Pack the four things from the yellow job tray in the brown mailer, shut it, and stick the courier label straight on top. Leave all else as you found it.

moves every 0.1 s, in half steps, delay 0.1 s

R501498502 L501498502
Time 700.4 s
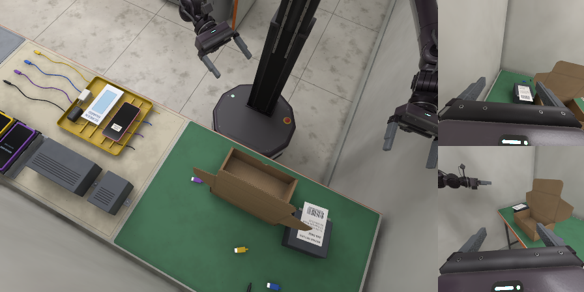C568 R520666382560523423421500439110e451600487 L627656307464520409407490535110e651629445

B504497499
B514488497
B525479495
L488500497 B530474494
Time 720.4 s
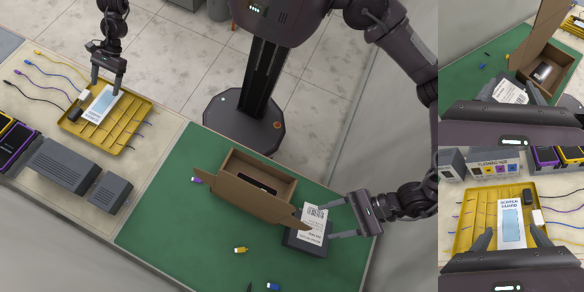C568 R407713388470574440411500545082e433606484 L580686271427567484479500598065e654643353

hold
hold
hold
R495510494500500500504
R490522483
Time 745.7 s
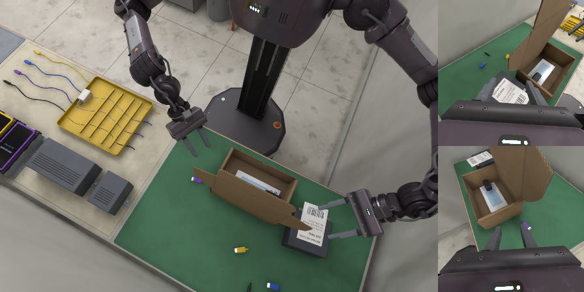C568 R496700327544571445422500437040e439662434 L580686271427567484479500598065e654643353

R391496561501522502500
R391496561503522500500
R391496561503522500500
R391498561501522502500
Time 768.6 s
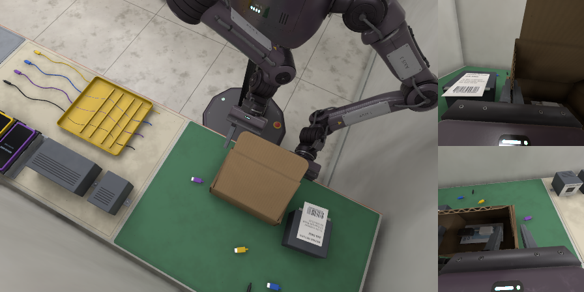C568 R520693326466562429410501544042e490601379 L563703292455503411411499545002e653657361

R444470521518452497500e351438578
R438470517518446497500
R449464515516446498500
R468456503513444498500
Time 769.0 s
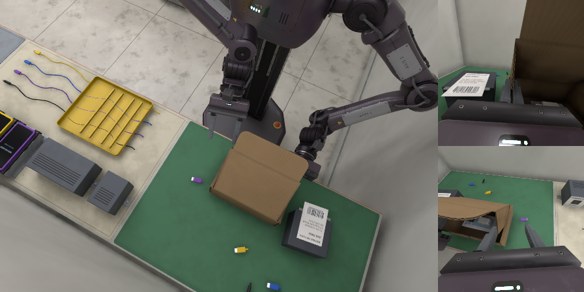C568 R509687331489571430401499513060e462587395 L562703292455503411411499545002e653657361

R485452493512444499500
R498446484510442503500
R506446478508442504500
R514446475508444504500
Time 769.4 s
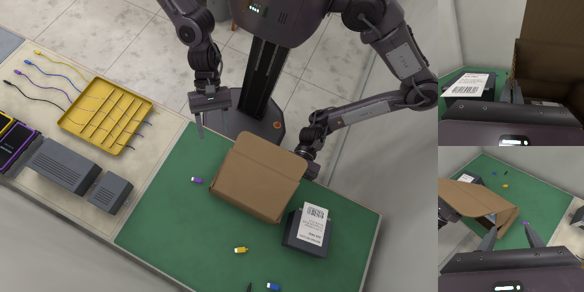C568 R505676330518577438404499471060e445583415 L562703292455504411411499545002e653657360

R523450471510444503500
R545464463508446504500
R565478453506452505500
R585494446505460504500
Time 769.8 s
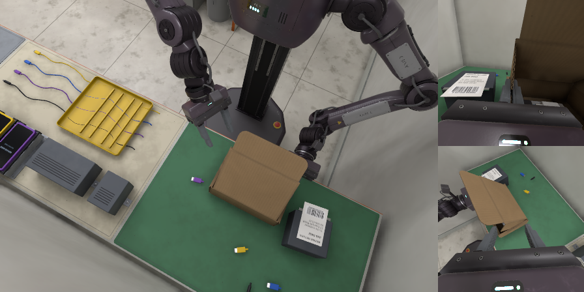C568 R511666322538581455425499434060e447581414 L562703292455504411411499545002e653657361

R597506443505466504500
R593512448504470505500
R581510454502476503500
R555506467501484502500
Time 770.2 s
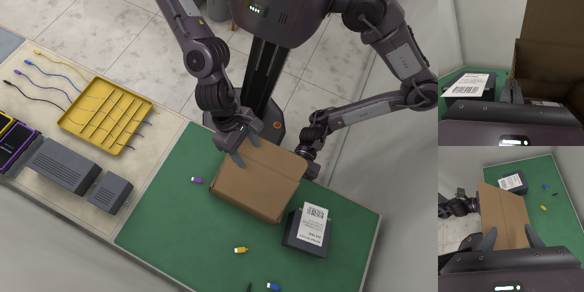C568 R528666311545584469444500417060e464584396 L562703292455504411411499545002e653657361

R535502480498490501500
R514500492498494501500
hold
hold
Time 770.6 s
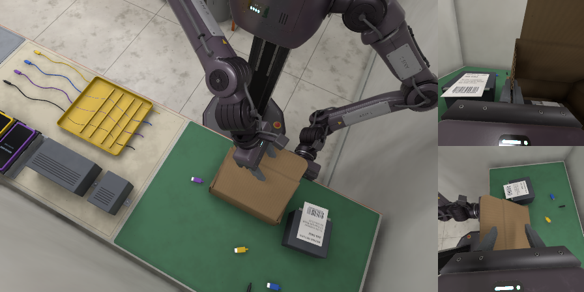C568 R540668304547585476455500411060e473587389 L562703292455503411411499545003e653657361

R500498503
R501498504
R504502512
R507506520502502499500
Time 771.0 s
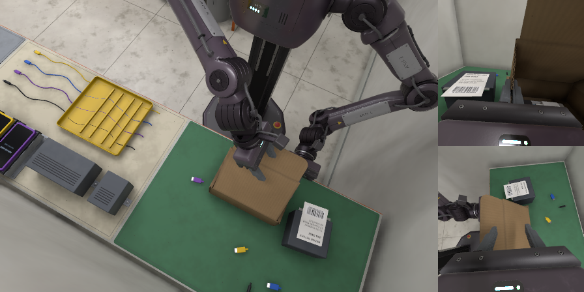C568 R540668304547585476455500411060e473587389 L562703292455503411411499545003e653657361

R513514528503500498500
R515522531503500498500
R513528528503500498500
R511532526504500499500e503510493
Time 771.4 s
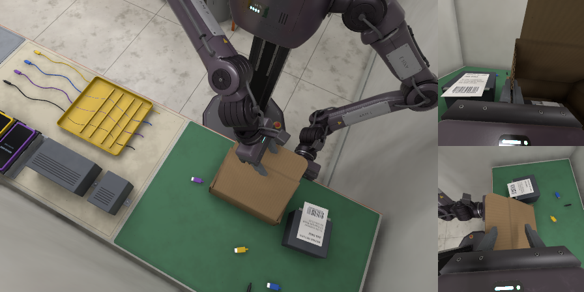C568 R542671308548585477454502411060e472587390 L562703292455503411411499545003e653657361

R508540521504500499500e505516489
R503544515504500499500e504526485
R499546508504498499500e506528484
R494546499503498498500e507530483
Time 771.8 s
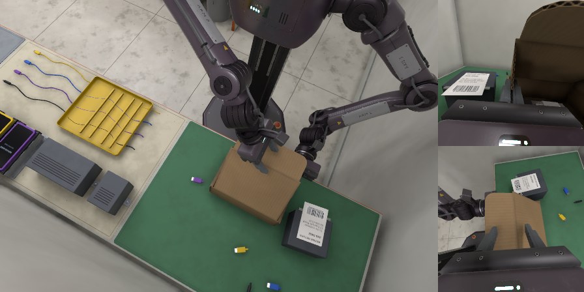C568 R544678312549585479454505412060e471590388 L563703292455503411411499545003e653658361

R490546490503500498500
R487542485503500500500
R482540478504500502500
R482536476
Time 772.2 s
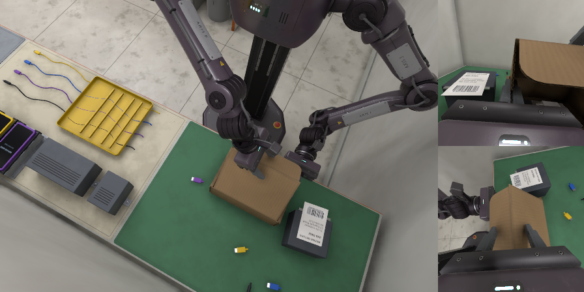C568 R543686309551584481455508411062e472596385 L563703292455504411411499545003e653657361

R480532475503502500500
R483522480503502500500
R489512488503500500497
R494504499497500502500
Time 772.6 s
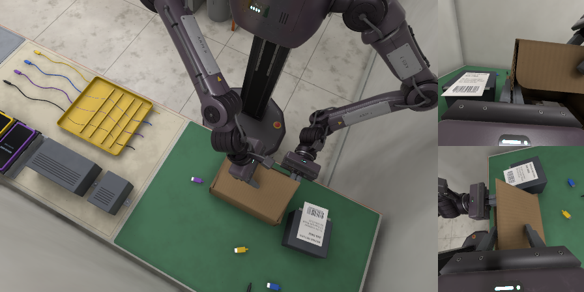C568 R540691304552584484454511412061e475601383 L562703292455504411411499545003e653657360

R501494512481502508509
R506484523469500515500
R505486521477500512500
hold
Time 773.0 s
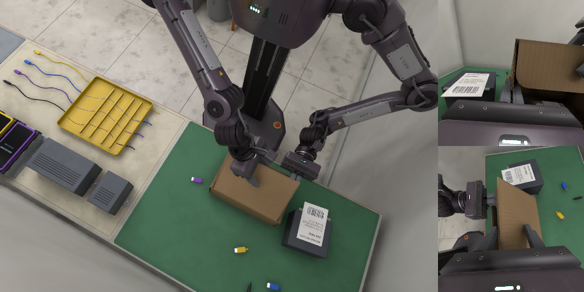C568 R541690306547584474454498411060e473596385 L562703292455504411411499545002e653657361

hold
hold
hold
R500498503498500501500
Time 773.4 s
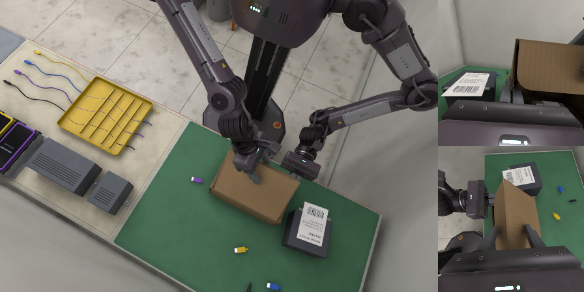C568 R541690307545584471454495411061e473595385 L562703292455505411411499545003e653657360

hold
hold
hold
L501498504498500501512
hold
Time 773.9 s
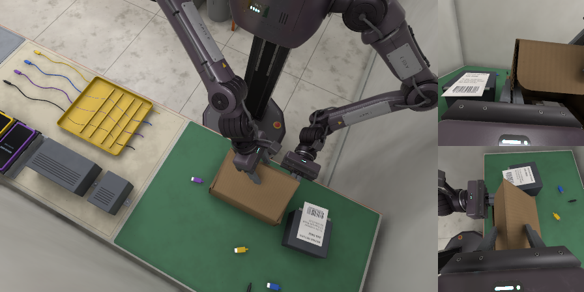C568 R541689307545585471454494411060e473595385 L562703292455505411411499545003e653657361

hold
hold
hold
hold
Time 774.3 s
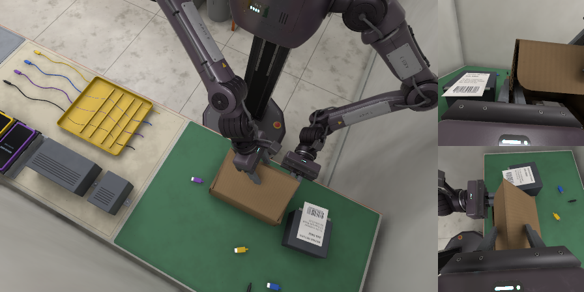C568 R541689307545585471454494411061e473595385 L563703292455504411410499545014e653657361

R498500501 L498498501
hold
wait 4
L498500501
hold
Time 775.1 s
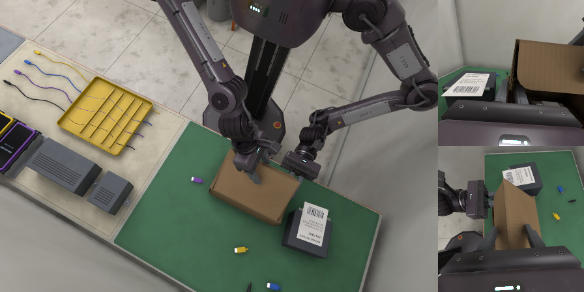C568 R541689307545585471454494411061e473595385 L563703292455504411411499545015e653657361

hold
hold
L508498519
L517498534
L523496550
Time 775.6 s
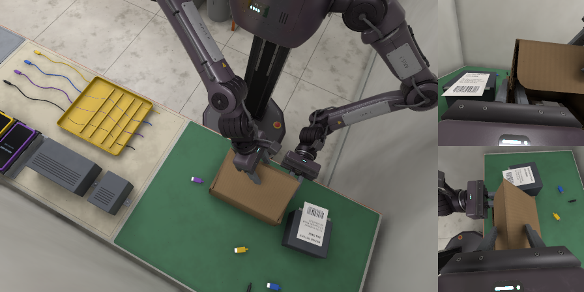C568 R541689307545585471454494411061e473595385 L563703293455504411411499545015e653657361

L526496557
L529496561
L531496554502500503500
L543496528514502519500e525464511
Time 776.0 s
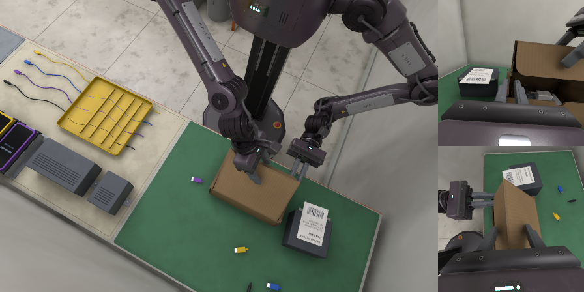C568 R541689307545585471454494411060e473595385 L569702305455504411411499545015e657654364

R498500501498500501500 L553494501525504534500
R498506501495498504500 L553492481530506542500
R500512503489496505500 L550494474533506545500
R501518509486498508500 L546500474534504544500
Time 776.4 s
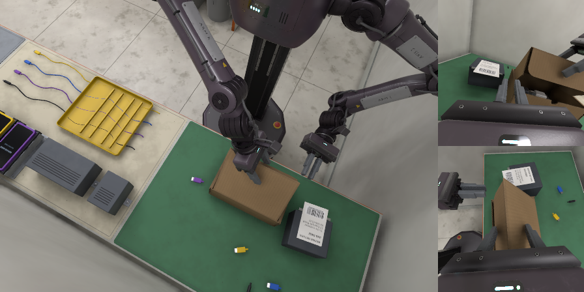C568 R541690307544584470455492411061e473595385 L580701306451508413415472545015e663642365

R502520513484500509500 L538504480534504544500
R503524515483500510500 L530506483534504547500
R502524513483500510500 L525508487534504547500
R504524512486500508500 L523510488534504544500
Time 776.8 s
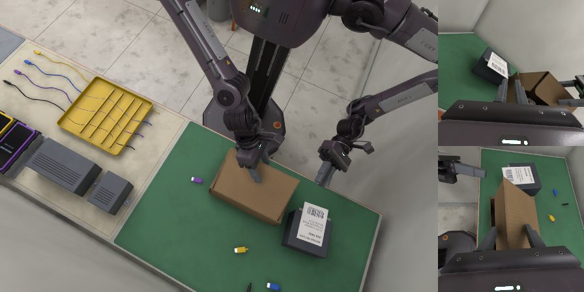C568 R542694308539583460456478413061e473594386 L589702301445512418433435535015e665631363

R503526510486500508500e503516493 L523510488534504544500
R503528510487500507500e499524491 L523510488534506544500
R501526509489500505500e499524491 L523510488536506546500
R500522507491500504500 L523508488534504544500
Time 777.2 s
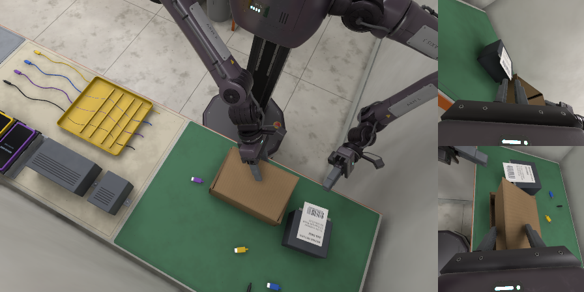C568 R543698310535579450458465416061e474596385 L594705298437513423461409516015e665628363

R499518506495500504500 L522508489532504541500
L517506493525504534500
R497506502500500500500 L511504495518502524500
L506500498509500513500
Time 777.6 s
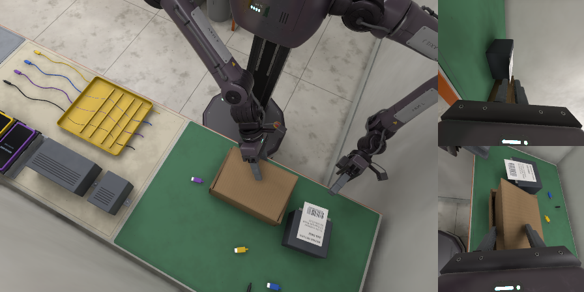C568 R544701311533578446459460418061e474598384 L599707296431510428491401495015e665630363

hold
hold
R501496509511500495510
R504488516523500488504
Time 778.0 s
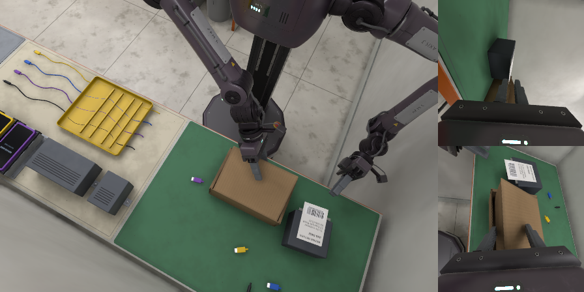C568 R544701311533577446459460418061e474598384 L600707295430509429497401490015e665631363

R508476529535500480500 L497498502
R511470536540500476500 L498498504
R513476532534500478500
R511492526526498484500
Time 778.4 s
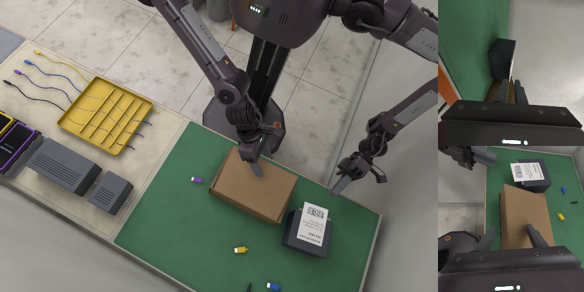C568 R545697316544583464456485412065e469598386 L600707295430509429497401490015e665631363

R507512520516498491500
R507526517
R505532514
R504530512
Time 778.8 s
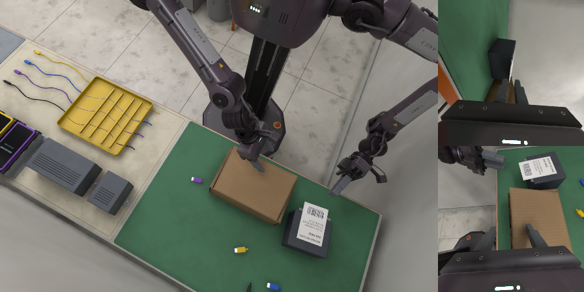C568 R547698319550583475456500410066e467601386 L600708295430509429497401490015e665631363

R503528510
R502526506
R501522504
R501518504
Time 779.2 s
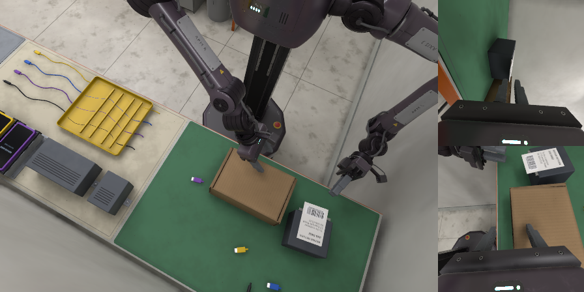C568 R548704321550583475456500410065e468605384 L600707295430509429497401490015e665631363

R501512504
hold
hold
R500486503500500500460 L500498503500500500516
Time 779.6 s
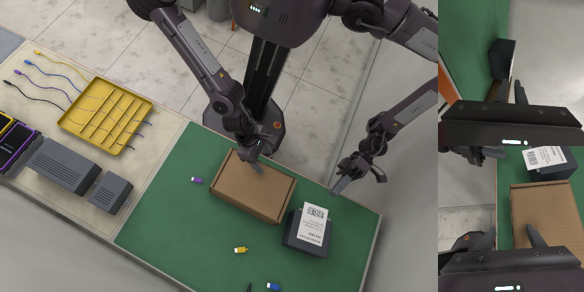C568 R548707321550583475456500410066e468607384 L600707295430509429497401490015e665631363

R496470501500502500460 L498498501
R475456489496510495460 L490498493
R449454477494518492500 L481500484
R423460464492524489500 L475502479
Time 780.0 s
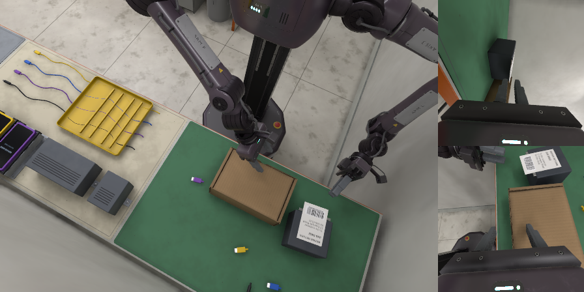C568 R546702320550582473453499412065e465604386 L599708294430509429497401490015e665631363

R407468453489530485460e444504535 L471502477
R411478455489530485464e452510532 L472502475
R424482463491526487500 L476502478
R447484474494520492500 L478500479
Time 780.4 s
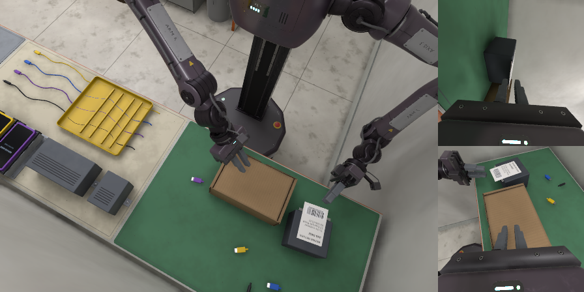C568 R527695311550575457435499424007e453604394 L593708289430509429497401490015e664635363

R467488485496514495500 L479498481
R484494494498506497500 L481498484
L484498484
L490498493
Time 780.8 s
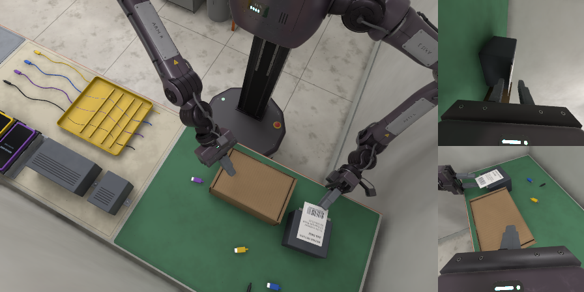C568 R519693306549571449428500431000e449605397 L589709284430509429497401490031e663638362

hold
hold
hold
hold
L500498503500500500470
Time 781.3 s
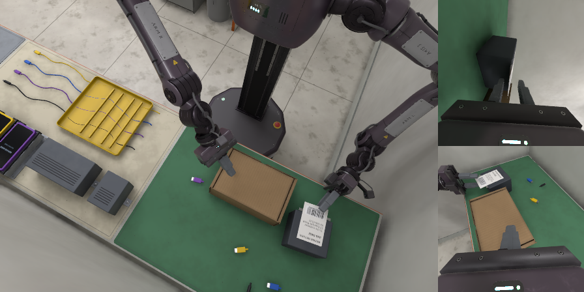C568 R519693306549571449428500431000e449605397 L587709282430509429497401490031e662639362

hold
hold
hold
hold
hold
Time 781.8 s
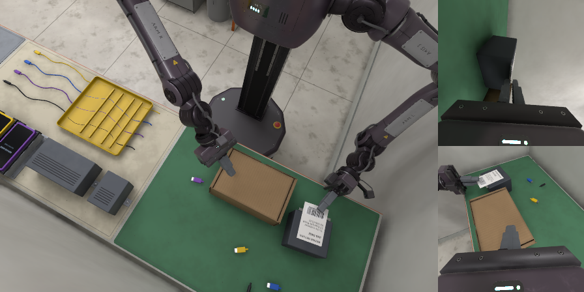C568 R519693306549571449428500431000e449605397 L587709282430509429497401490005e662639362

hold
hold
L501482504
L502462506
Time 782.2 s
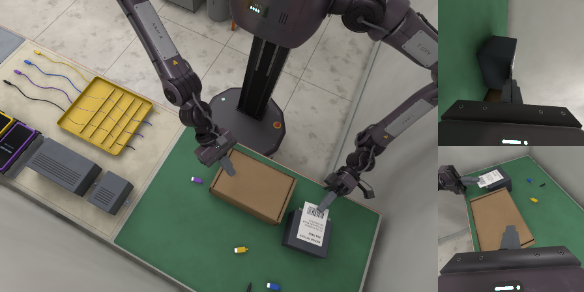C568 R519693306549571449428500431000e449605397 L587708282430509429497401490000e662639362

L504442512
L494428519500502500500
L463438534502504499500
L430458550503506498500
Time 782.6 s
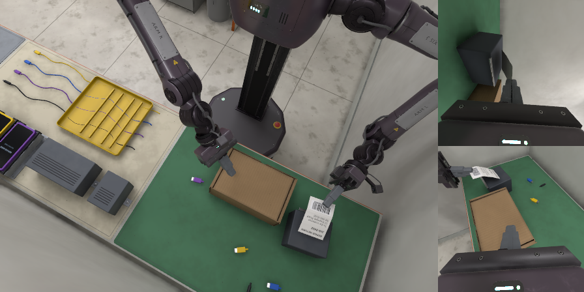C568 R519693306549571449428500431000e449605397 L587696285430510429496401490000e664627362

L410478560504508499500
L401490564504510499500
L398496564503510498500
L401498564503508498500
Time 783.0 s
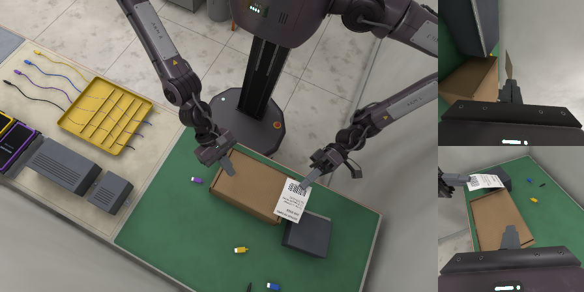C568 R519693306549571449428500431000e449606397 L567692298426513434494401487000e664626362

L409498558502508499500
L423496551502508499500
L444496538503506500500
L464498526503504500500
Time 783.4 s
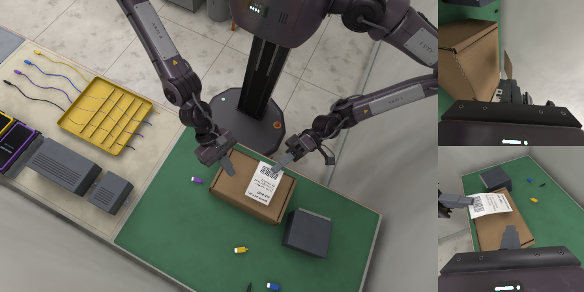C568 R519693306549571449428500431000e449605397 L548692309423515438492401485000e662637361

L482498513
L495498506
hold
hold
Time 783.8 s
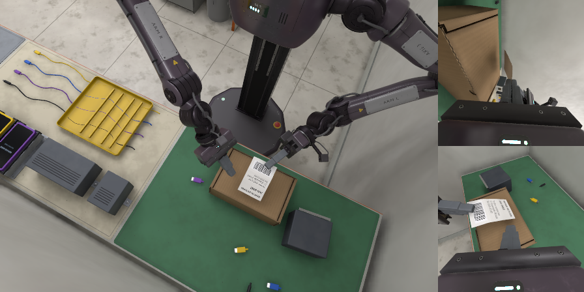C568 R519693306549571449428500431000e449605397 L545692312422516440492402484000e661640361

L500510503
L500522503
L500528503
R501500502 L500530503
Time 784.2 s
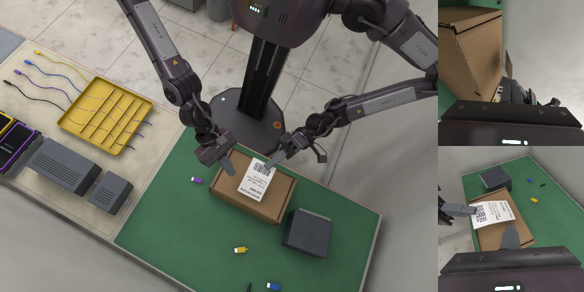C568 R519693306549571449428500431000e449605397 L545695312422516440492402484000e661642361

R511504492 L500530503
R526510481 L500530503
R539514472 L500530503
R545518467 L500524503e489516495
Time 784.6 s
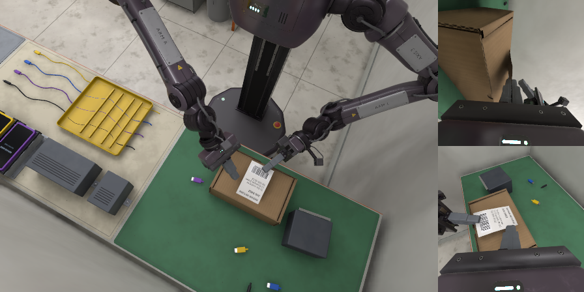C568 R522694304549571449428500431000e451607395 L545701312422516440492402484000e659647362

R543522471500502500500 L500512503
R537522476 L498502501
R526522484
R516522491
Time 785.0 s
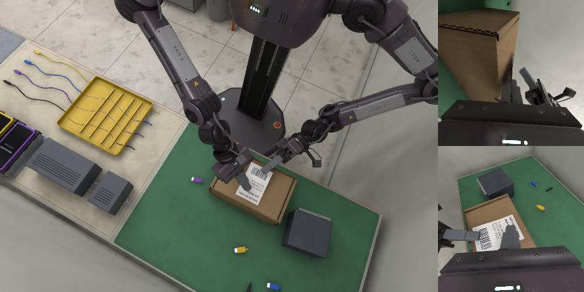C568 R532700296549571449427501431000e460612387 L545705312422516440493402484000e658649362

R509522496
R507524500
R506522501 L500498503
R504518499
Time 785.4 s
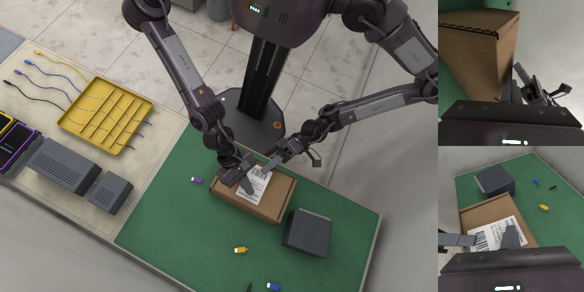C568 R535706295549571449427501431000e463617385 L545705312422516440492402484000e658649362

hold
hold
R501510502 L500500500500500500500
hold
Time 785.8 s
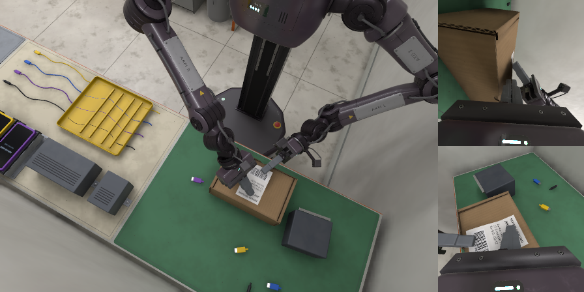C568 R535706295549570448427500432000e464618385 L544705312422516439492402484000e658649362

hold
hold
L500498500500500500510
L500498500500500500508
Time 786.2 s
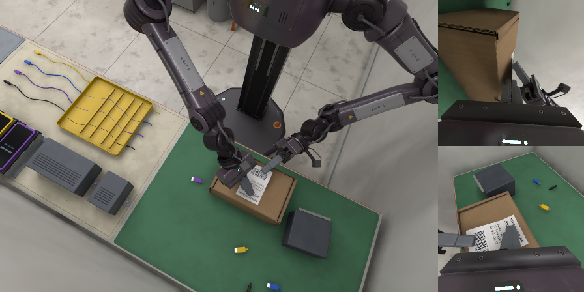C568 R535706295549570448427500432000e464618385 L545705311422516439492402484000e658649362

hold
hold
hold
hold
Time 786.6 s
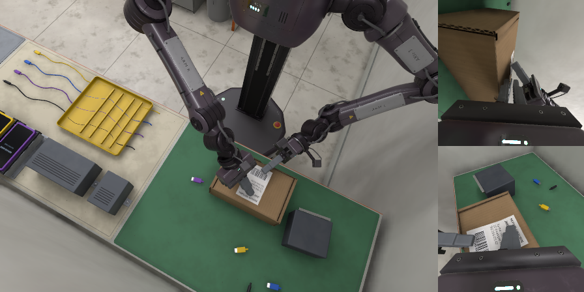C568 R535706295549570448427500432000e464618384 L545705311422516440492402484007e658649362

hold
hold
L501498504
L500498507
